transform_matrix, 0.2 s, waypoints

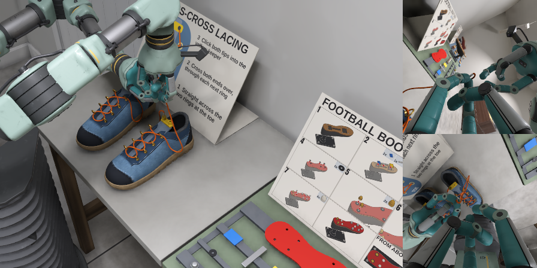R 563 -5 280, -3 9 -100, -57 -82 -6, 21, tips 0 28 101, 12 7 147, -12 7 146. L 570 39 247, 58 -81 6, 6 11 99, 13, tips 0 -28 103, 4 -6 145, -5 -6 145. Base. Camera 533 -887 1000, 10 71 -70, 99 -14 0
right matrix: 0.823 -0.567 -0.025 0.563 -0.564 -0.822 0.086 -0.005 -0.070 -0.057 -0.996 0.280; gripper: 0.021; thumb: 0.000 0.028 0.101; index: 0.012 0.007 0.147; middle: -0.012 0.007 0.146
left matrix: 0.811 0.058 0.582 0.570 0.574 0.114 -0.811 0.039 -0.114 0.992 0.059 0.247; gripper: 0.013; thumb: 0.000 -0.028 0.103; index: 0.004 -0.006 0.145; middle: -0.005 -0.006 0.145
base: 0.000 0.000 0.000

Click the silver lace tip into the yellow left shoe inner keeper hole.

right matrix: 0.853 -0.520 -0.036 0.569 -0.514 -0.850 0.114 -0.001 -0.090 -0.079 -0.993 0.268; thumb: 0.000 0.028 0.102; index: 0.011 0.007 0.146
left matrix: 0.873 0.050 0.486 0.577 0.488 -0.119 -0.865 0.039 0.015 0.992 -0.128 0.240; gripper: 0.025; thumb: 0.000 -0.028 0.102; index: -0.016 -0.003 0.132; middle: 0.015 -0.004 0.133
